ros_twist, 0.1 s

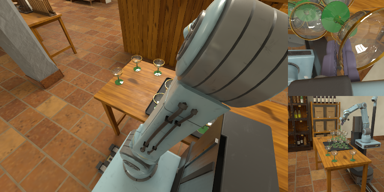R -45 -384 348, -34 -20 -92, -79 -47 39, 9. Base. Camera -23 117 706, 31 -57 -76, -88 -48 0

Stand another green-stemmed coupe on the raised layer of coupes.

twist: {linear: {x: -0.003, y: 0.006, z: -0.058}, angular: {x: -0.05, y: 0.00, z: 0.01}}
gripper: {position: 0.000}
cmd_vel: {linear: {x: 0.000, y: 0.000}, angular: {z: 0.00}}
